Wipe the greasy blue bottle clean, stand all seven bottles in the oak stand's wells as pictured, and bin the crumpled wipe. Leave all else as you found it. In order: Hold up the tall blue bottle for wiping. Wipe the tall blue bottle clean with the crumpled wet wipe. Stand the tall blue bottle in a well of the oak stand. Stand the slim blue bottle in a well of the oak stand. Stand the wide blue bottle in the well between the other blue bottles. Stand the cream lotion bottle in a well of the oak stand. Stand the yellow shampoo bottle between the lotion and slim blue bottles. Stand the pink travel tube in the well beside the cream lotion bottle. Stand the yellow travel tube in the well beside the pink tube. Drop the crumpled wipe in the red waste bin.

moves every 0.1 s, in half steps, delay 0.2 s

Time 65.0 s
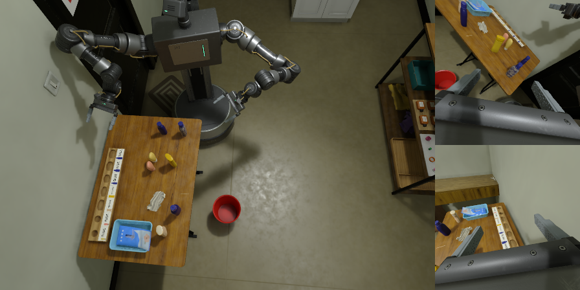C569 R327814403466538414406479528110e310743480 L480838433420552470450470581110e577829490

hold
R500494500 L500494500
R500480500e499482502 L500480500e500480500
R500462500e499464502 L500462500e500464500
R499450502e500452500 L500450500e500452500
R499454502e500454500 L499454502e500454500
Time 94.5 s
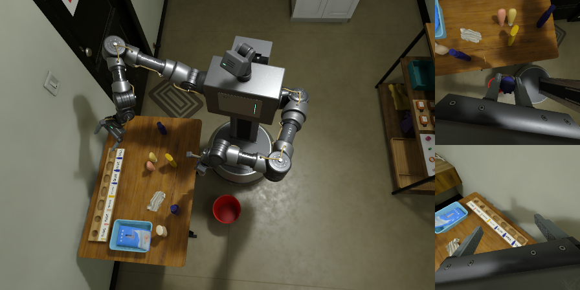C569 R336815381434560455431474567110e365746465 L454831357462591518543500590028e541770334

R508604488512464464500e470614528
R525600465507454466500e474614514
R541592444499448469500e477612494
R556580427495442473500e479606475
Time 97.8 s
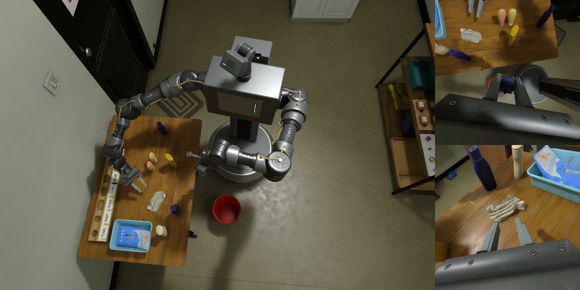C569 R369890338554564445429500430035e360819429 L454831357462591518543500590028e541770334

hold
hold
hold
R512506488
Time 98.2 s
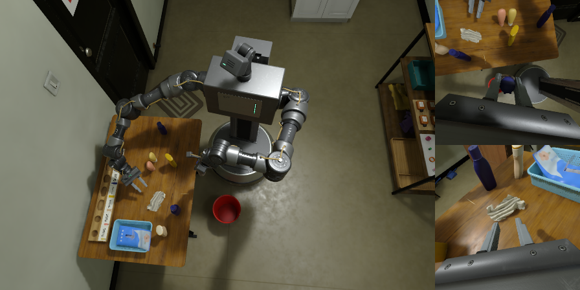C569 R369890339554564445429500430035e360819429 L454831357462591518543500590028e541770334

R525514474
R544526457
R553534447
R556538445
R549538450
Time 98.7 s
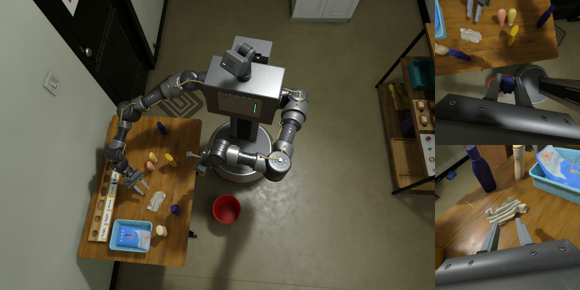C569 R373893334554564445429500430035e361821425 L454831357462591518543500590028e541770334

R536542464
R524546476500500500466
R512542488
R504532495
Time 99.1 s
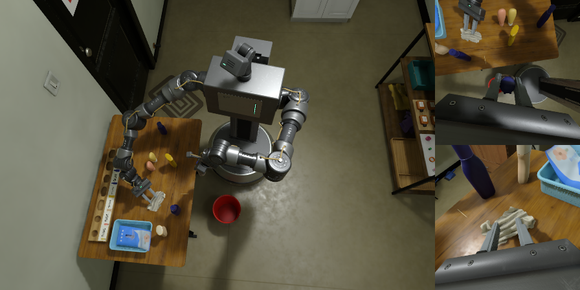C569 R383901324554564446429500430035e368827416 L454831357462591518543500590028e541770334

R500520500
hold
hold
hold
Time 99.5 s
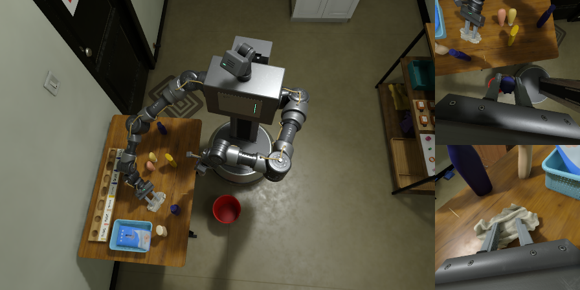C569 R385907322554564445429500430034e371831412 L454830357462591518543500590028e541770334

hold
R503506503502500501500
hold
hold
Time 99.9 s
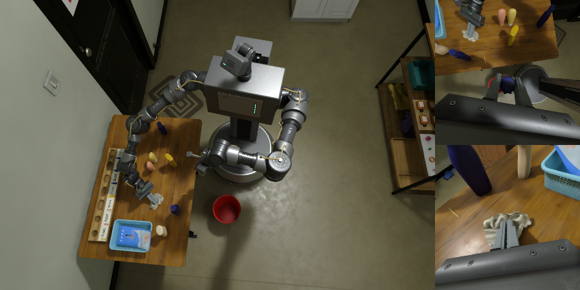C569 R384907322554564445429499430002e371831412 L454831357462591518543500590028e541770334

hold
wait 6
R504488502 L501482498500498500500
R506464501502498501500 L504464495503494499500
R507430499499496502500 L508458493505484498500e516468503
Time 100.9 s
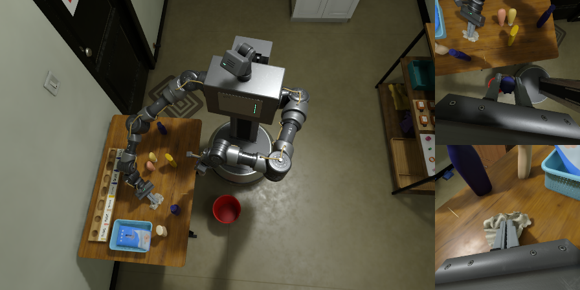C569 R384907322554564445429499430002e371831413 L454830357462591518543500590028e541770334

R508406502498494504500 L513466491507472499500e521466503
R513390501497494505500 L515476487510460498500e528478497
R516382499497492505500 L519484482514452498500e528494493
R522382495498492504500 L521494479519444498500
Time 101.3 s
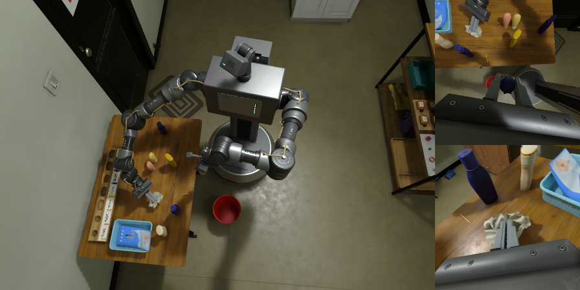C569 R386893322554565446431498428002e366825416 L456823355460590516530497595028e543765334

R530386492498492504500 L523500475518440499500
R543392489496490505500 L524506476520436500500e538502489
R555394486495488506500 L524510476522436501500e540500490
R566402482495488506500 L524512476523436502500
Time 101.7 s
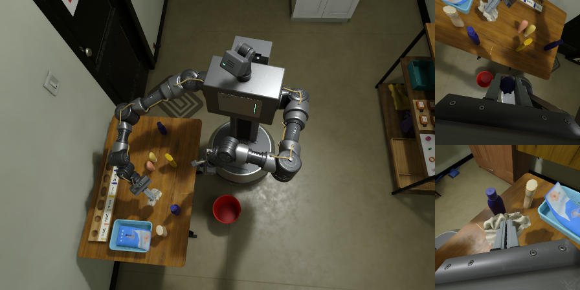C569 R390873322554566448434495425002e361815420 L459822352456589511497486599028e549766332

R577412476496488509500 L524514476523436502500
R588424472496488509500 L524516476524436505500
R596434469496488509500 L522514477524438505500
R600442469494486508500 L522516477525438507500
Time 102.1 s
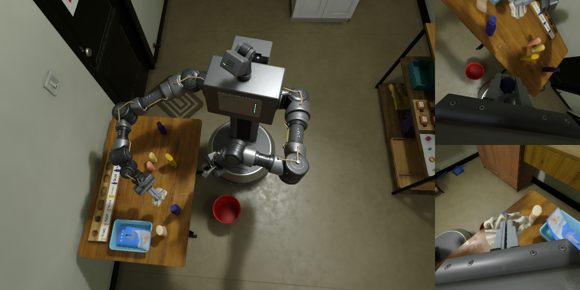C569 R404851318554567450441488420002e361807416 L465824346452587504451470582028e557768330

R604452466494486508500 L522516477525438507500
R606458465496486509500 L523518480527438508500
R606460465496488509500 L522518477529438509500
R598462468497488507500 L521518479528440511500
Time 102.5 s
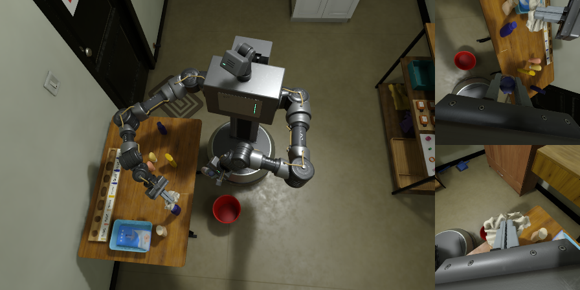C569 R424840311555569452449482416002e367803404 L469828342447585497425455548028e563774328

R588468472495490506500 L521518479527440513500
R567476480496492505500 L520518481529440513500
R543484487497494503500 L521518479531440514500
R523490493 L521518479531442514500e532528497
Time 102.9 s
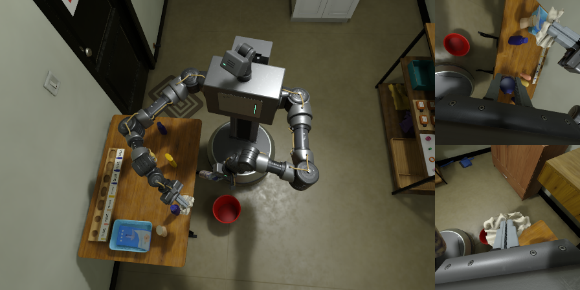C569 R443833305555570454457477413002e376798390 L473831337443582490418443504028e569780326

L521518479530442516500e534528498
R503498499 L521518479532444517500e531530499
L521518479531444519500e531530499
L520516481529450518500
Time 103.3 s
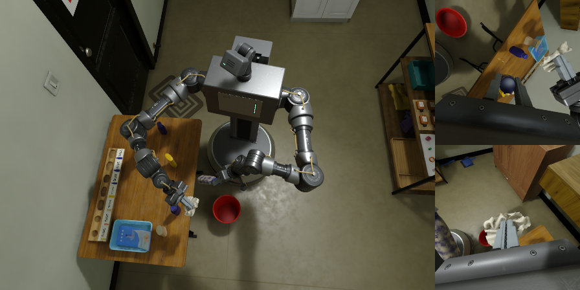C569 R448831303555570455459476412002e380797386 L477835333440578483432439460028e575786326

L517514482526456516500
L516512485522464515500
R499500502499500502500 L515512487517470510500
L516510485512480508500
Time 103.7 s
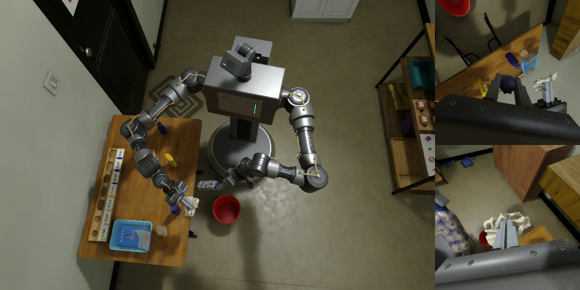C569 R448831303555570455459476412002e380797386 L481838329438575478458443429028e581792326

L517512486506488505500
L513508491503494503500
L507504494
L501500498502500501500
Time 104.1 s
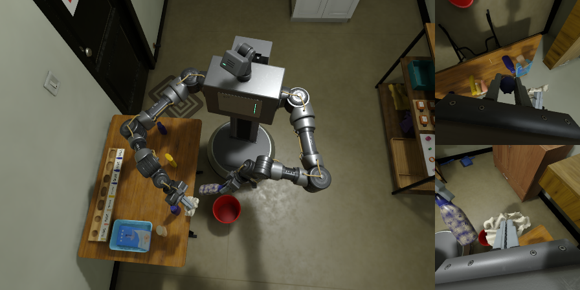C569 R448831304555570455459475412002e380797386 L484840326437574475470447421028e586796327

hold
hold
hold
hold
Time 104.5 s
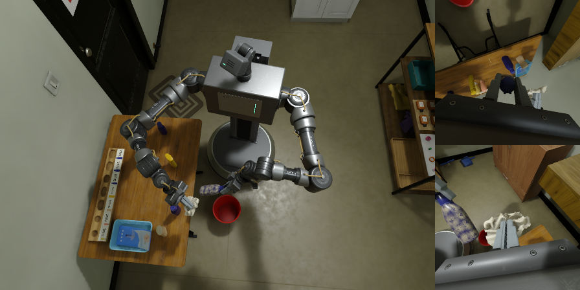C569 R448831304555570455459475412002e380797386 L485841326436573475471448420028e587797327

hold
B500500497
B500500494
B500500491
B500500489
B500500487
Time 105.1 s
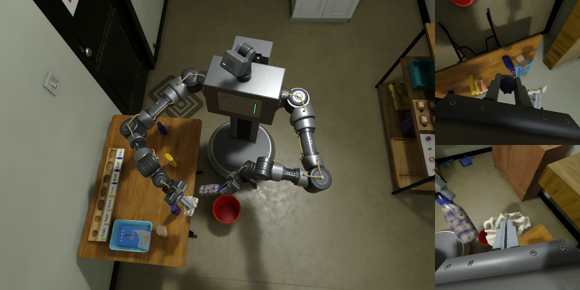C569 R446831304554570454458475413002e379797387 L483841326436573476470448420028e586797326

B500500485
B500500484
B500500483
B500500483
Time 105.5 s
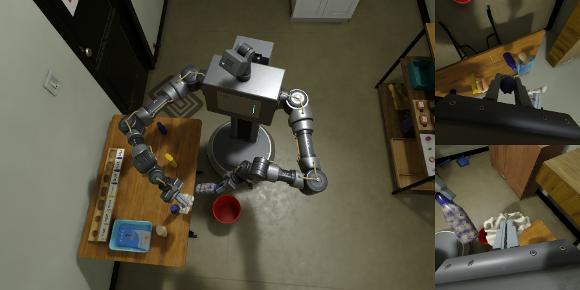C569 R441831306553570452455475414002e377797392 L479841327435573478467448421028e582797324

B500500482
B500500483
B500500484
B500500485
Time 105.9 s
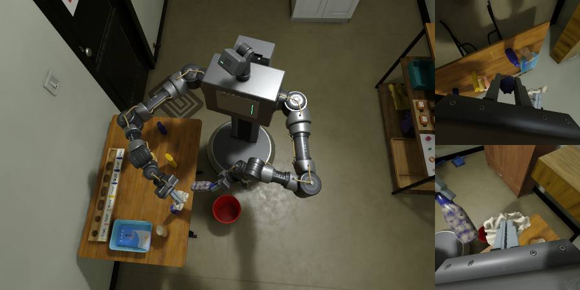C569 R433831311550570449451475417002e374797399 L472841329434573482463448423028e575797321

B500500487
B500500489
B500500492
B500500494
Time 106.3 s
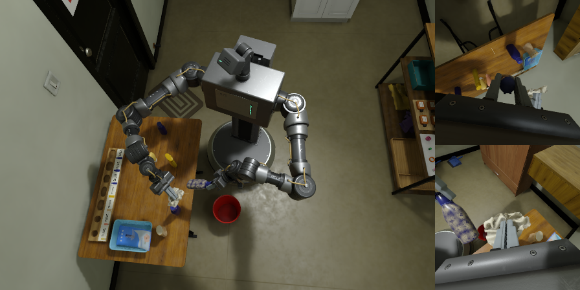C569 R427831314548570447447475419002e372797405 L467841331434573485460448425028e569797318

hold
B500500498
B500500497
B500500494
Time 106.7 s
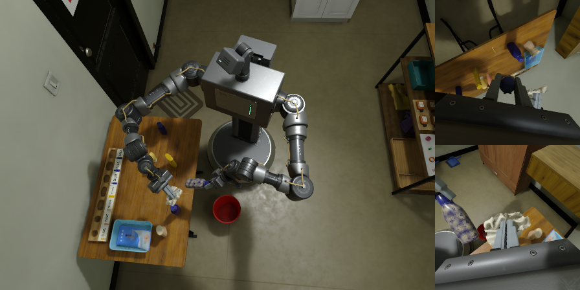C569 R425831316547570447446475419002e371797408 L465841332434573485459448425028e567797317

B500500492
B500500489
B500500487
B500500485
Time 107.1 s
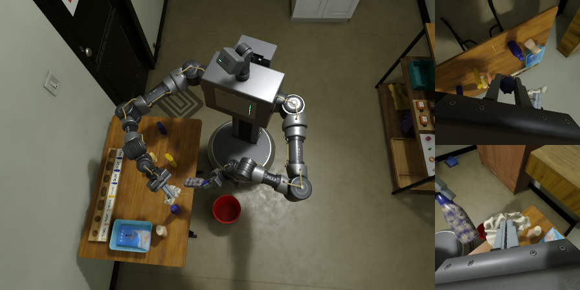C569 R423831317546570446445475420002e370797410 L463841333433573487458448426028e565797317

B500500484
B500500483
B500500482
B500500482
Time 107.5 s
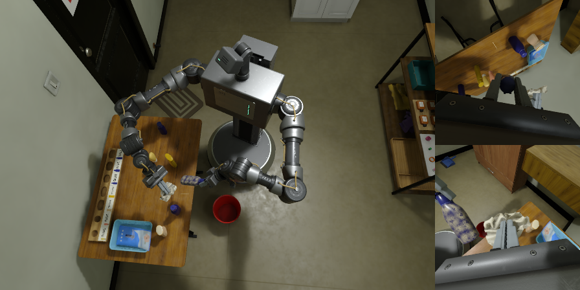C569 R418831321544570444442475423002e369797416 L459841335433573489455448428028e559797315

B500500483
B500500484
B500500486
B500500487
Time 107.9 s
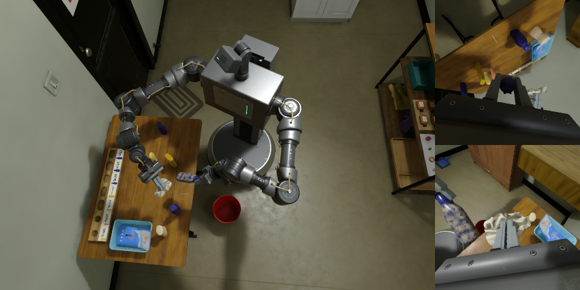C569 R411831326541570442438475426002e367797423 L453841338432573493451448430028e552797313

B500500489
B500500492
B500500495
hold
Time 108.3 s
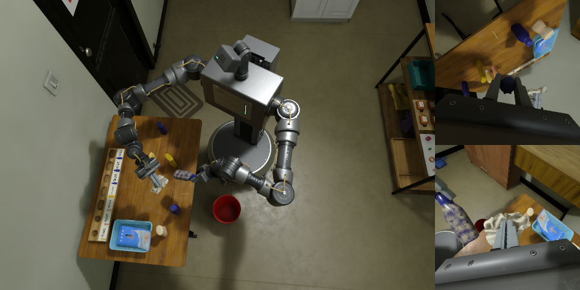C569 R406831330539570441435475428002e366797429 L448841340432573495448448432028e547797311

B500500498
B500500497
B500500494
B500500491
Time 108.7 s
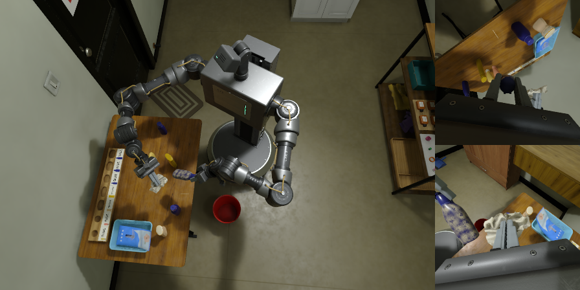C569 R405831331538570440434475429002e366797430 L447841341432573496448448433027e545797311

B500500488
B500500486
B500500485
B500500484
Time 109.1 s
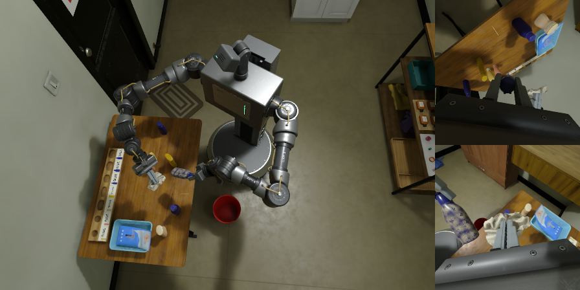C569 R403831333537570439433475430002e365797434 L445841342432573498446448434028e542797310

B500500483
B500500482
B500500482
B500500483
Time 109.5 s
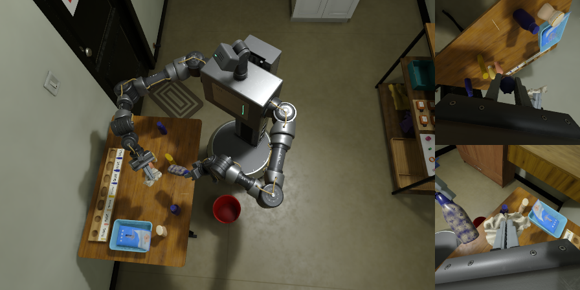C569 R396831339534570438429475434002e364797440 L439841346432573501443448437028e535797309

B500500484
B500500486
B500500488
B500500491
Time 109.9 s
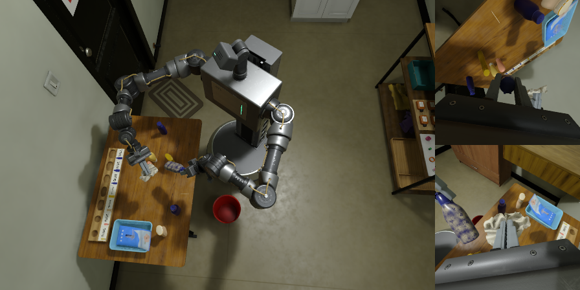C569 R391831345531570436426475437002e364797448 L434841350432573504440448439028e528797308

B500500493
B500500495
hold
B500500498
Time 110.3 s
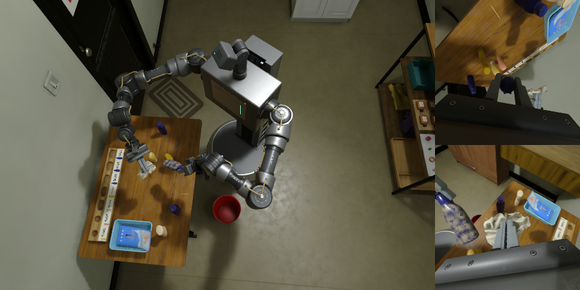C569 R388831348529570435425475439002e364797452 L431841352432573506438448441027e524797308

B500500496
B500500493
B500500490
B500500488
